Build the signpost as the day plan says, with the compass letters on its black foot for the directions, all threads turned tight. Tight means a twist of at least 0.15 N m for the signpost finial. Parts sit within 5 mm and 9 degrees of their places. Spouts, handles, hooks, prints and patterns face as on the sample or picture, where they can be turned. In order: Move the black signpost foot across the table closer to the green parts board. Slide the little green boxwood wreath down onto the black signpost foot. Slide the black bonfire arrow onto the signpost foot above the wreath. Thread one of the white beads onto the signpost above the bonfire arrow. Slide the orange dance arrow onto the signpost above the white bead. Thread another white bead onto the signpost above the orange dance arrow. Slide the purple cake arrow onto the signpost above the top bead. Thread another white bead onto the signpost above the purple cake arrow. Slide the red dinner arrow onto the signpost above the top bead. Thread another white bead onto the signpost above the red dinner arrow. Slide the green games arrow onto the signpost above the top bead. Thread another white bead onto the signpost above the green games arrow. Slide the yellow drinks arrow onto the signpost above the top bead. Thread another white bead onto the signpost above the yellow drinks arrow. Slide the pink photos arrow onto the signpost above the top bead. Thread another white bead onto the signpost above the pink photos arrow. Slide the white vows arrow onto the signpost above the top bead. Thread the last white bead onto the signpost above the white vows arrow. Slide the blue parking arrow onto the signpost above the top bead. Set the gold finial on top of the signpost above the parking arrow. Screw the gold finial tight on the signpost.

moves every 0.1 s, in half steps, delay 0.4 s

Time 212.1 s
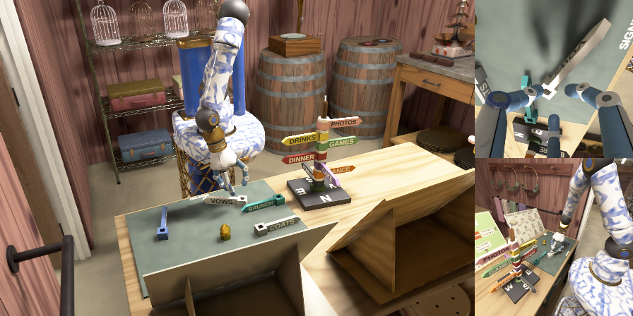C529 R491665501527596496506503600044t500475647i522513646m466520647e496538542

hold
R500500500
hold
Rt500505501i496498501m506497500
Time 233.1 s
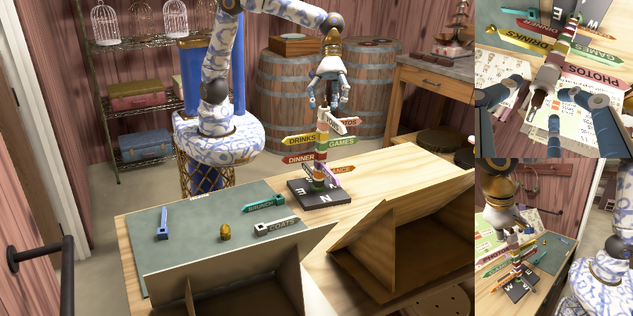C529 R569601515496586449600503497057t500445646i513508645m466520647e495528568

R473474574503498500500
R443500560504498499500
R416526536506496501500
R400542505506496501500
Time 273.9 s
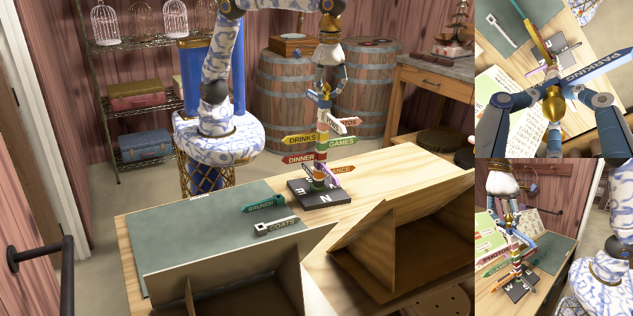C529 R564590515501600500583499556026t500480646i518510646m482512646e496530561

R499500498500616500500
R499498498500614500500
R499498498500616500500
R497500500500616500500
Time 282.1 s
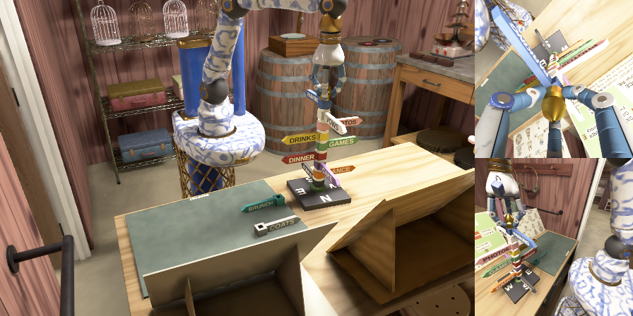C529 R564591515501600500549499413026t500480646i518510646m483512646e498530563

R498500501500620500500
R498500501500620500500t500515494i483492491m515485490
R498498501500620500500
R498498501500620500500
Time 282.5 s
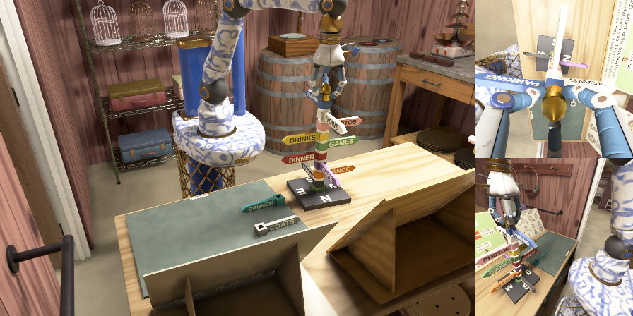C529 R564591515501600500466500406026t500479646i518510646m483512646e499530564

R498500501500620500500
R498500501500614500500
R498500501498584501500
R498498501498552501500
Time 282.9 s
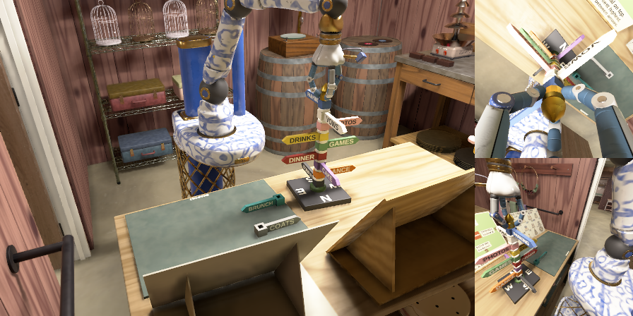C529 R564591515501600501407501463026t500479647i518510646m483511646e500530566

R498498501500534500500
R498500501500528500500t500513494i486494493m513487492
R498498501500518500500t500511496i489496495m510488494
hold
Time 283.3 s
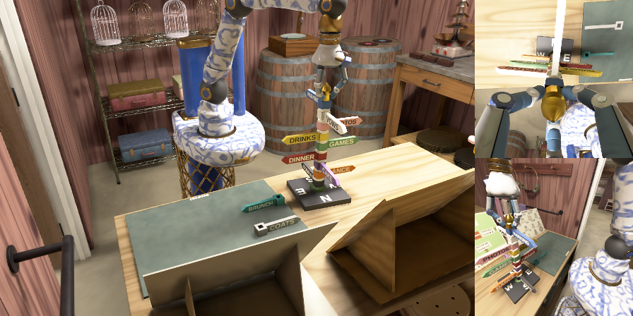C529 R564591515501600500403501525026t500479647i517510646m482511646e501530567

Rt500513495i487495494m512488493
Rt500515493i485493492m514487491
R501500502t500512495i488495494m512490493
Rt500504498i496498498m504496498
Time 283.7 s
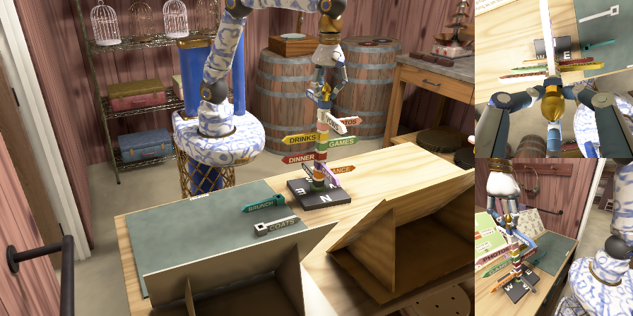C529 R564591515501600500407501538026t500478647i517510646m482510647e501530567

R498498501500496500500t500499500i501500500m499500500
R498500501500492500500t500498500i501501500
R500500500500480500500t500498500i501501500m498501500
R500500500500444500500t500498500i502501500m498501500
R500500500500406500500t500496500i504502500m496502500
R500498500500384500500t500497500i504502500
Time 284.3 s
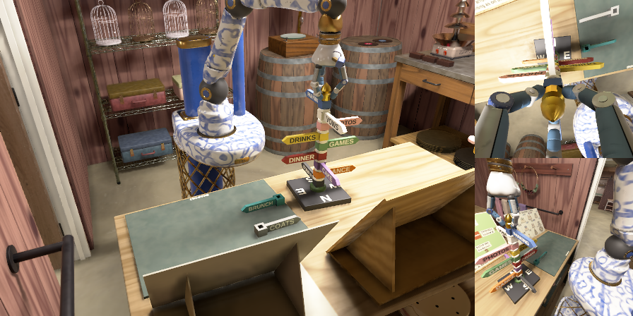C529 R564591515501600500406501535029t500476647i519511646m481511647e501530567

R500498500500382500500
R500500500500382500500
R500500500500382500500
R500500500500380500500
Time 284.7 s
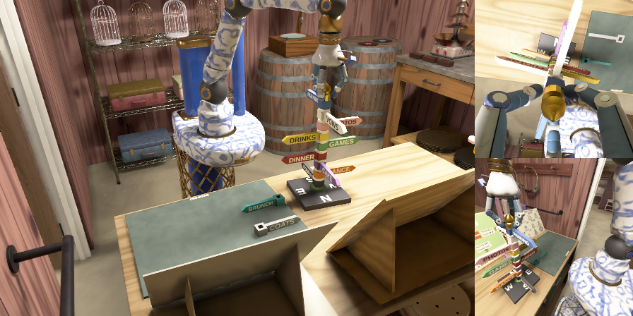C529 R564591515501600500402501478037t500473647i522513646m478513647e500530566

R500498500500380500500t500501499
R499500498500382500500
R499500498500382500500
R500500500500380500500
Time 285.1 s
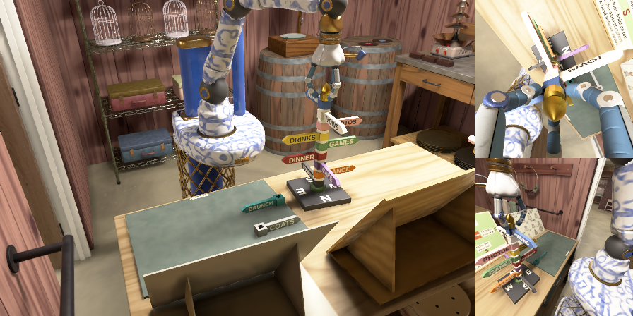C529 R564591515501600500453500412039t500472647i524514646m477513647e499530564

R500498500500382500500
R500498500500382500500
R500500500500388500500
R500500500500426500500
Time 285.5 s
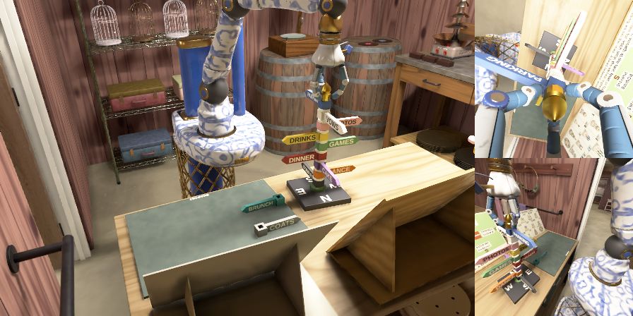C529 R564591515501600500536499407038t500473646i524514646m477513647e498530563

hold
hold
hold
Rt500504500i496498500m505497500
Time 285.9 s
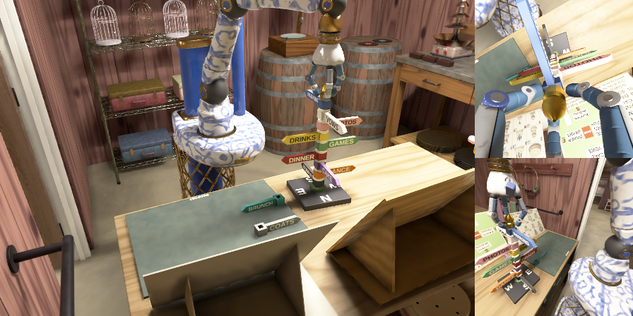C529 R564591515501600500589499454038t500473646i524514646m477513647e497530562

R498500501500504500500
R498500501500510500500t500504500m505497500
R500500500500516500500t500504500i496498500
R500500500500526500500t500504500i496498500m500500499
R500500500500534500500t500499500i499500500m502498499
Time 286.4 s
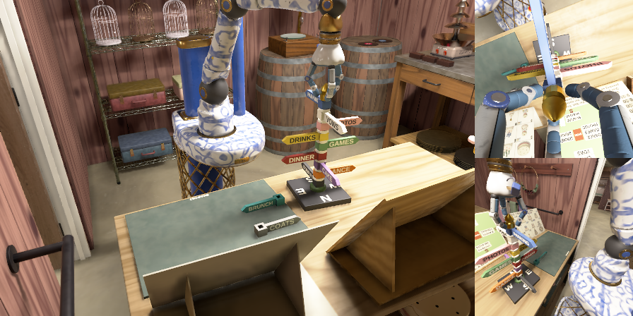C529 R564591515501600500589499455032t500476646i521512646m480512647e497530562

R500500500500540500500t500505498i493497497m509494496
R500500500500542500500t500509496i487494494m515491493
R500500500502542499500t500510496m513491494
R498500501502540499500
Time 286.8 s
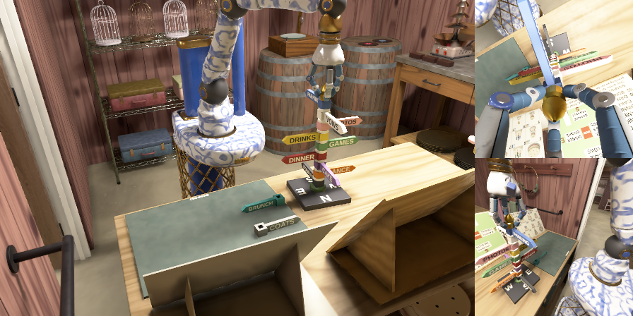C529 R564591515501600500580499440029t500478647i520511647m480512647e497530562

R500500500500540500500i486496494m512489494
R500500500500540500500t500511495i484496492m513487492
R500500500500532500500t500512494i482495491m514486491
R500500500500494500500t500513494i481495491m514485491
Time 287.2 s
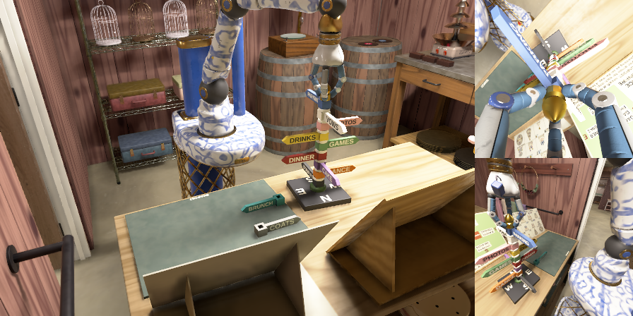C529 R564591515501600500559499420026t500479646i520509646m483512646e497530563

hold
hold
hold
hold
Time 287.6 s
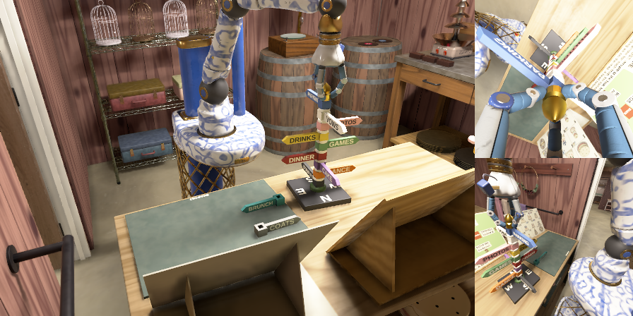C529 R564591515501600500546499411026t500479646i519509646m483511646e498530563

R500500500500508500500i482493491m516486490
R500500500500516500500t500516492i479492489m519485488
R500500500500520500500t500517492i477491488m520484487
R500500500500520500500t500519490i475490486m522482485
R500500500500520500500i474491486m522481485
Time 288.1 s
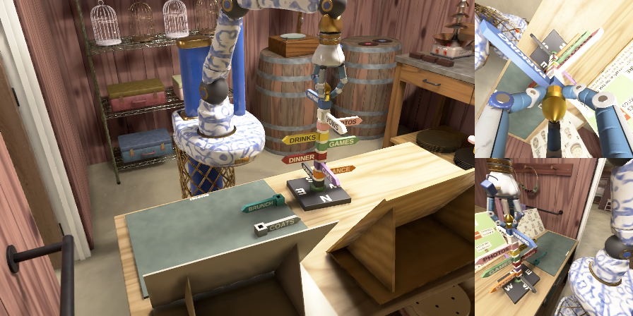C529 R564591515501600500549499413026t500479646i519510646m482511646e498530563

R500500500500518500500i474492486m521480485
R500500500500514500500
R500500500500500500500
Ri473493486m520479485
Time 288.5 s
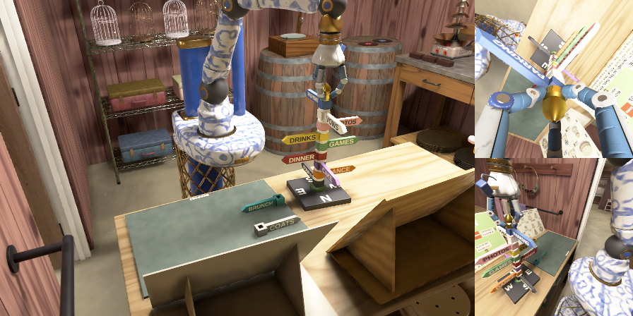C529 R564591515501600500537500407025t500480646i519508646m484512646e498530563

hold
hold
hold
Rt500517492i478491488m521483487
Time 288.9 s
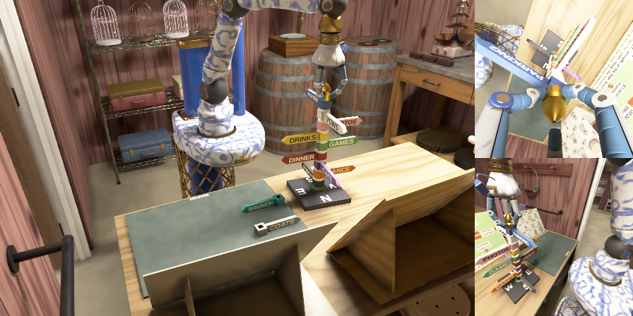C529 R564591515501600500533499406025t500480646i519509646m484512646e498530563

Rt500508497i488497496m509491496
Rt500499500i499500500m500500501
Ri501501500m499500500
Rt500499499m499500499
Rt500498499i501501499m498500499
Rt500497500i503502500m497501500
Rt500490501i509507500m489505500
Rt500489501i510507501m488505500
Rt500491501i507506501
hold
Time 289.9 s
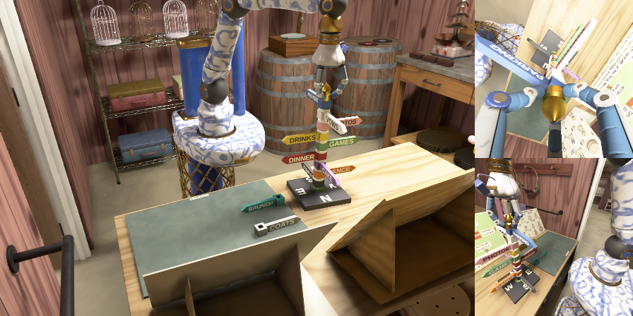C529 R564591515501600500533500406032t500476645i522510646m481513646e498530563

Rt500498500
hold
hold
R500498500
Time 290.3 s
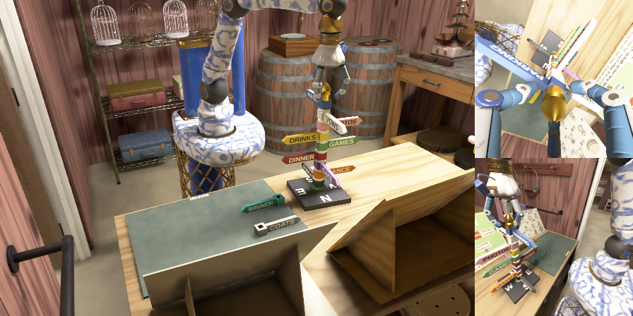C529 R564591515501600500533500406055t500465647i531517647m469518646e498530563

R500478500
R500450500
R498428501
R494420505
R472430523
R445452543
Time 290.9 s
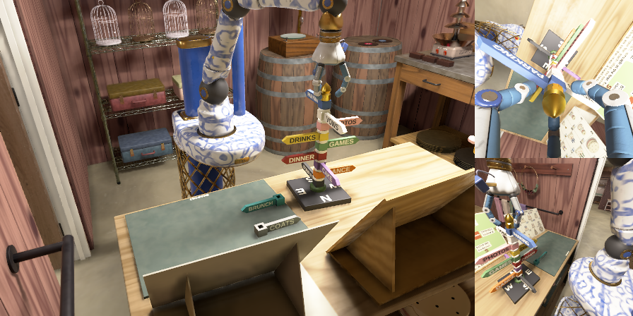C529 R564587515501600500533499406056t500464646i531518647m469518646e498530563

R434468552
R442478546
R465490526
R486496511
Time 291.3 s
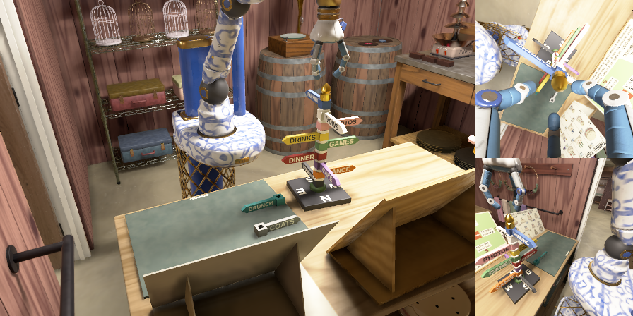C529 R558573519501600500533499406056t500464646i531518647m469518646e494528567

hold
hold
hold
hold
